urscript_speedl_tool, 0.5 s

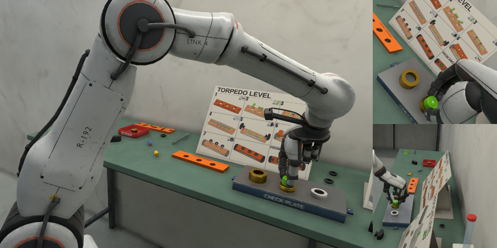R 312 334 668, 1 100 -1, 23 1 97, 24, tips 21 43 177, 34 89 177, 9 89 178, -14 61 79, -32 60 72. Base. Camera 1205, 1 28 96, 100 -5 0

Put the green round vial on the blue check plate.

speedl(in_tool([-0.001, 0.000, 0.016, 0.00, 0.00, 0.00]), a=5)
rq_move(239)
set_thumb([0.000, 0.000, 0.000])
set_index([0.000, 0.000, 0.000])
set_middle([0.000, 0.000, 0.000])
set_ring([0.000, 0.000, 0.000])
set_little([0.000, 0.000, 0.000])
set_base([0.000, 0.000, 0.000])
